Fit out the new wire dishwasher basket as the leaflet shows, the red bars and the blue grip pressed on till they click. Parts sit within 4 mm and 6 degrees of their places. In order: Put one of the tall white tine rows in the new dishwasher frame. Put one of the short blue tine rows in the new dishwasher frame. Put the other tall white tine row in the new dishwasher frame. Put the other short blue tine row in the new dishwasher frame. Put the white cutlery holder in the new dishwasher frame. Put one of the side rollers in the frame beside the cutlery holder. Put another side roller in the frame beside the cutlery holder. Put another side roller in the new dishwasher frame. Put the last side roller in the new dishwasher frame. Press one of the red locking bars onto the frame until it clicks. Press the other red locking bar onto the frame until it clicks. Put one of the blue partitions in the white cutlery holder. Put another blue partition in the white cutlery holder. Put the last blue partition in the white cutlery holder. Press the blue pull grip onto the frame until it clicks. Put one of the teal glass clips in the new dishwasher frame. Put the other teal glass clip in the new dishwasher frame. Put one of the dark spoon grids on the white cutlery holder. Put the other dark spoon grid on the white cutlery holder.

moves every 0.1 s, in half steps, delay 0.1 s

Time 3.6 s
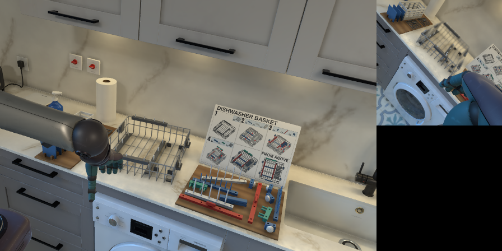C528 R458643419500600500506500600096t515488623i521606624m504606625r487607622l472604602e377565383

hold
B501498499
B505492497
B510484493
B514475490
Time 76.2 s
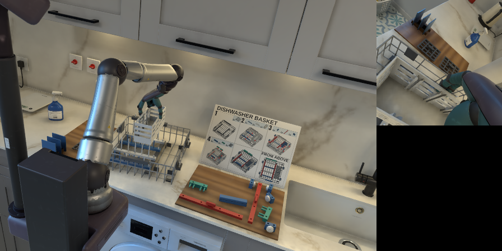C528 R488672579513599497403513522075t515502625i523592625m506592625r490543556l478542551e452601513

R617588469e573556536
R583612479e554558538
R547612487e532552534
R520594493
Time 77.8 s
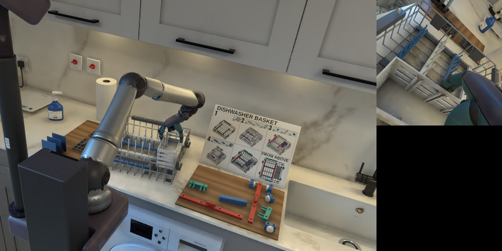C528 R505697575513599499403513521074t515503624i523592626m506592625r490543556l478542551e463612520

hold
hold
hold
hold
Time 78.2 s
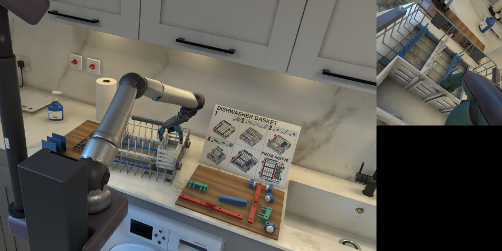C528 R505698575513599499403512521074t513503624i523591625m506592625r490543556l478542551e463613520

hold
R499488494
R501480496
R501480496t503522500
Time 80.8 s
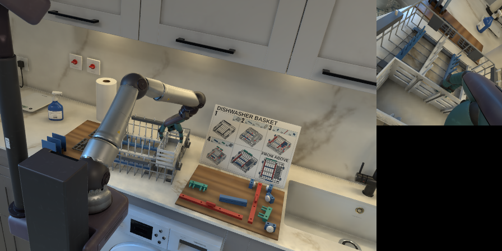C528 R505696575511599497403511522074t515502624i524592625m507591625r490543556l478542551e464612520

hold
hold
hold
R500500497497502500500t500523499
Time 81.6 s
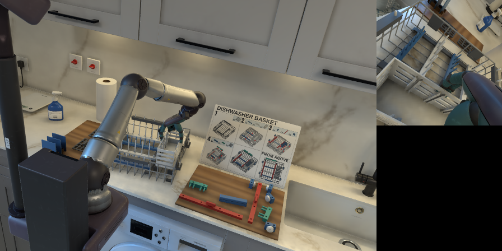C528 R505697575511599495403511523074t515502624i524592625m507591625r490543556l478542551e465614521

R500508497
hold
hold
hold
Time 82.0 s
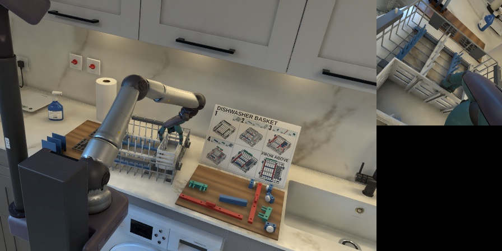C528 R505698575510599494403511523074t514502624i524592625m506591625r490543556l478542551e465614521

R500504497e495506506
R500512497503500500500e497508508
R500520497503502500500
R500520497
R500514497
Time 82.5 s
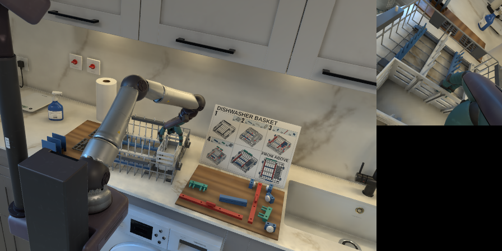C528 R505701575510599495403511524074t514502624i524592625m506591625r490543556l478542551e464615522

R500506497
hold
hold
Rt501511501i499494501m500494500
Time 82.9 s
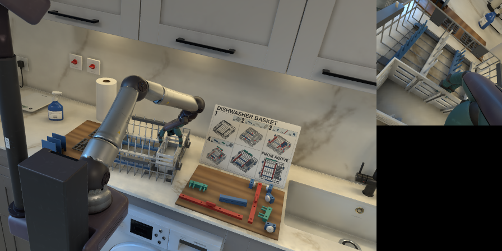C528 R505702575510599495404511524076t515501624i524593625m506592625r490543556l478542551e465615522

Rt501500500i500499500m500499500
Rt500498500i500502500m500502500
Rt500497500i500504500m500504500
Rt500495500i500505500m500505500r500499502l500499501
Rt500494500m500505500r500500504l501498505
Ri500501500m500502500r500499504l500499504
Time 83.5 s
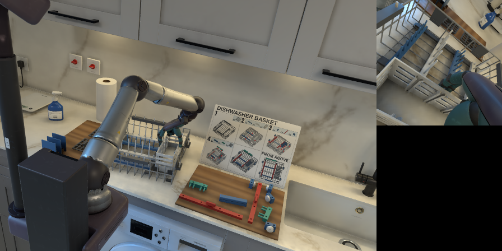C528 R505702575511599495404511524083t515500625i524598625m506597626r490542558l478540552e464615522

R502500497t501494499r500497504l501498504
R502490497t501493499r500498504l501499504
R502470497r500499505l501500504
R504452495t500492498
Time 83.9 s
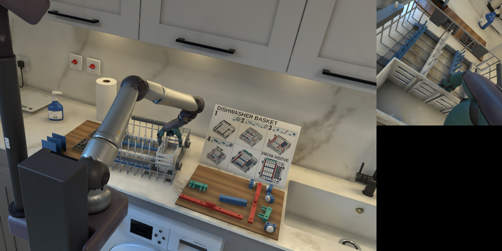C528 R505701575510599495403511524084t515498625i524598625m506598626r490540564l479539558e464615522

R504440495l500500502
R502448497t500498499
R501464498t500503501
Rt500504501
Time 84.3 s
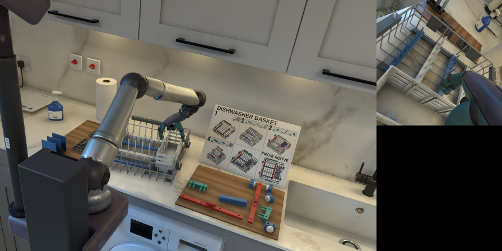C528 R505693575511599496404511524089t515494624i524598625m506598626r490540566l479539560e464612520

R500494497
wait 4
R498500499
hold
hold
Rm500499500
Rt500498500i498502500m499486498
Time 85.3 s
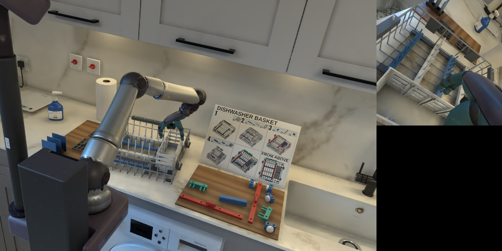C528 R505692575511599495404511524087t515496624i524598625m506598626r490540566l479539560e464611519

Rt500495499i495505499m498460482
Rt500493499i493507499m499453464
Rt500494499i494505499m501466454
hold
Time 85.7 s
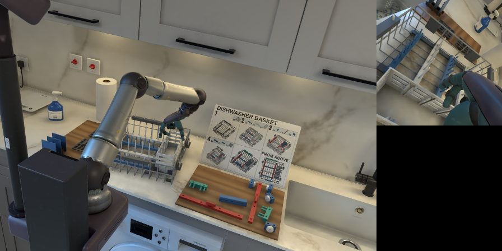C528 R505692575511599495404511524073t515490624i518604624m505551598r490540566l479539560e464611520

Rm501496486
Rm501499496
hold
R506488495500504500500t500511501i500489501m500500499
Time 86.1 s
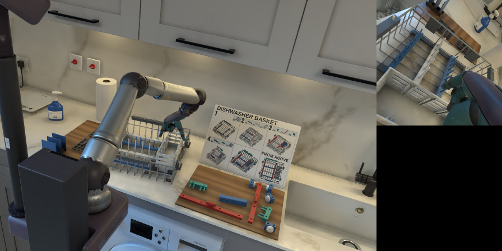C528 R505692575511599495404511524071t515488623i516604624m506544575r490540566l479539560e464611519

R516470492501508498500i500488501
R547462480503524500500t500514500i500487500e516490489
R589470464504544501500t499512500i499488500e535494483
R628486450504564501500t499513500i499488500e554502480
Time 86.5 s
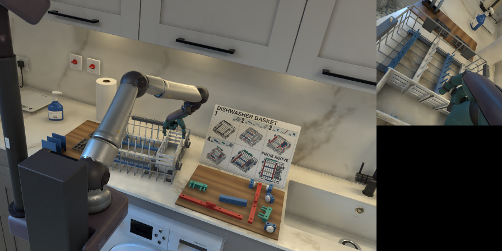C528 R511688573510599495407511534046t515504624i515588625m506544574r490540566l479539560e466610518

R652496443506574499500t500506500i500495500e568506475
R658498440506578499500t501512499i501489499m500500498r500500498l500501498e572510473
R659498439506580499500t500501500i500497500m500499500r500500501l501500500e572512473
R659498439506580499500t501510499i501489499m500500499r500500499l501500499e572518473
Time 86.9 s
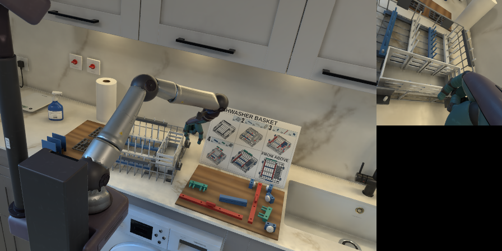C528 R536687564508600494429510570029t515516624i515576625m506543573r490540565l479539559e477611514

R659498439506580499500t500499500i500503500m500500501r500500501l500500501e572522473
R659498439507580500500e573528472
R658500437507580500500e574532467
R657500439509580502500e575536466
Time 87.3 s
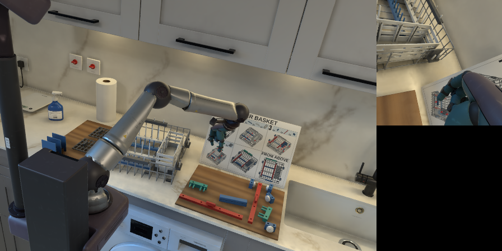C528 R565688553504600494473507596031t515515624i515579625m506543574r490540566l478539560e489615509

R658500440509580502500e576544464
R655512441509578502500e575552466
R649534443509574502500e574562467
R628566450507564500500e566570474
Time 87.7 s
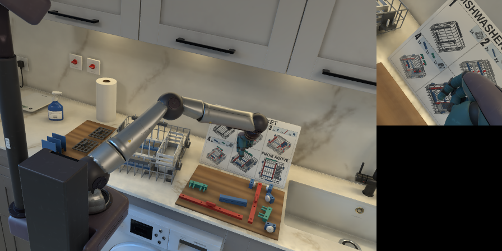C528 R587689545501600497511503599031t515515624i515579625m506543574r490540566l478539560e502623503

R597598462506550499500e555574486
R562612476503532500500
R531606488501518498500
R511578496501508498500
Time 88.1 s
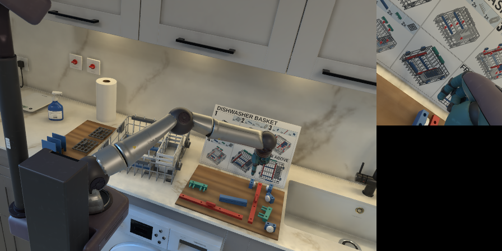C528 R601706540499600499533501594031t515515624i515579625m506543574r490540566l478539560e510635501

R501546498
hold
hold
hold
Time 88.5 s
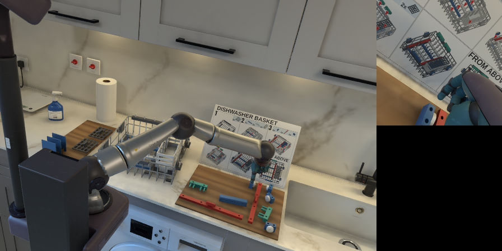C528 R601712540500600500534500594031t515515624i515579625m506543574r490540566l478539560e511637501

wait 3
R496496499
hold
hold
R496496499
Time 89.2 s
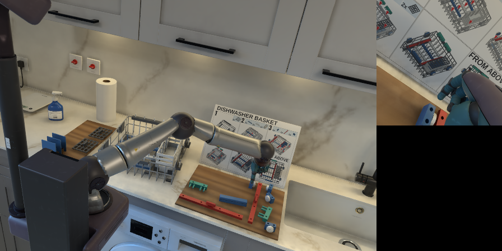C528 R601711540500600500534500594031t515515624i515579625m506543574r490540566l478539560e511637501

hold
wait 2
R497516498
R498534496500498500500
R498544496
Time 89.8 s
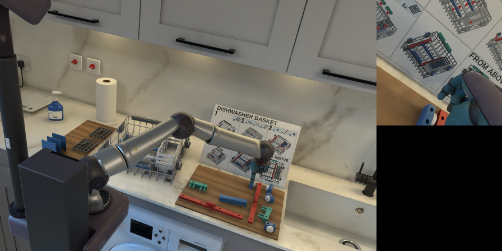C528 R601713540500600500534500594031t515515624i515579625m506543574r490540566l478539560e511638501

R497538498
R496524499
hold
hold
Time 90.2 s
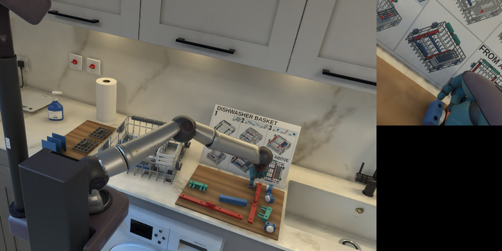C528 R601719540500600500533500594031t515515624i515579625m506543574r490540566l478539560e512640501

R498498499t500505500i500496500
hold
Ri500496500
Rt500504500i500496500
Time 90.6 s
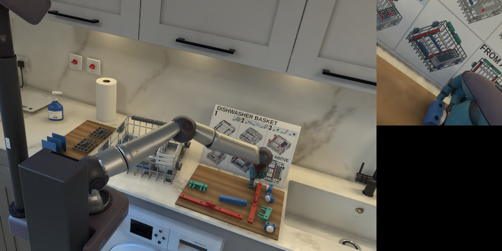C528 R601719540500600500533500594025t515519624i515575625m506543574r490540566l478539560e512640501

Ri500496500
Rt500503500
Rt500502500i500498500
Rt500507499i500493499m500500498r500500498l501500498
Rt501512498i501488498m500500497r500500497
Rt501513497i501487497m500500497r500500497l501500497
R497496498t501514497i502486497m500500497r500500497
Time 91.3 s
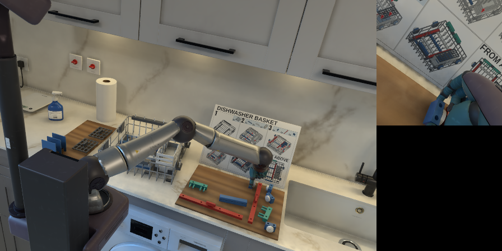C528 R601719540500600500533500594021t515522624i515572625m506543572r490540564l479539558e512640501

R497486498t501514497m500500497r500500497l501500498
R498474499m500500497r500500497l500500498
R497464500m500500497r500500497l500500498
R497462500
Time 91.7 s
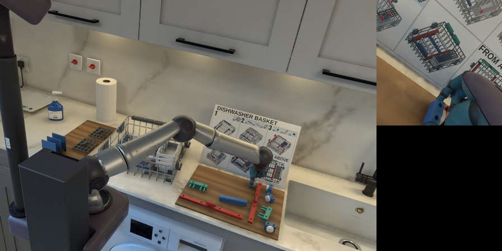C528 R601717540500600500533500594020t515522624i516572625m506543568r490540560l479540555e511639501

R496470499m500500497r500501497l500501498
R497482498
hold
Rm500501498r500501499l500501498
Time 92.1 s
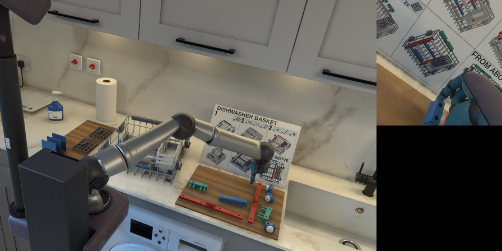C528 R601713540500600500533500594021t515522624i516572625m506544565r490541557l478540553e511637501

hold
hold
R482486501m500501499r499501499e485486514
R463472503e468466523
R428464507501496498500e440434535
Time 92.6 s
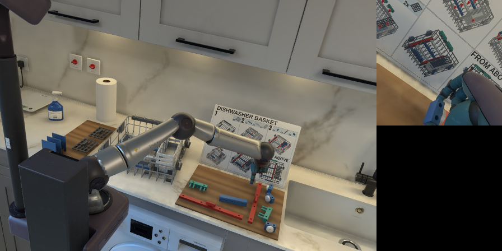C528 R600712540500600500533500594021t515522624i516572625m506545563r490542556l478541551e509635502

R398464507
R375468507500494500500
R365470508500494500500
R362472508498492499500e400412521
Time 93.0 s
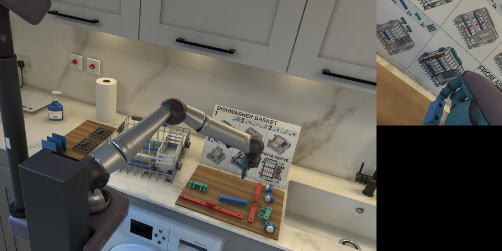C528 R584707541501600501531499595021t515522624i516572625m506545562r490542556l478541551e495620507

R361472510e399418512
R361472510499492502500e399424505
R364470509499494502500e402426495
R364470509499492502500e403430486
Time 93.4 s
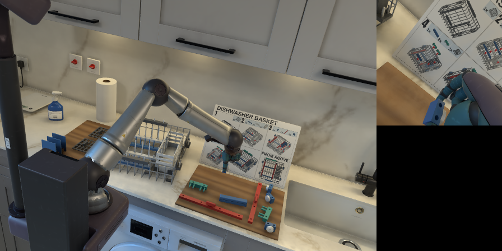C528 R562702543501600500528499596021t515522624i516572625m506545562r490542556l478541551e479606508

R364470509500494500500e402432478
R364472509500494500500e404436469
R365472508500494500500e406438463
R365472508500492500500
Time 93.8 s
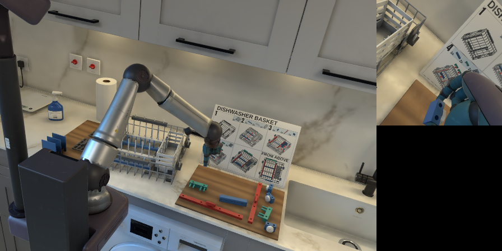C528 R538697545502600501524499597021t515522624i516572625m506545562r490542556l478541551e463595504

R371478507
R396498506499494502500
R430520503
R464526501
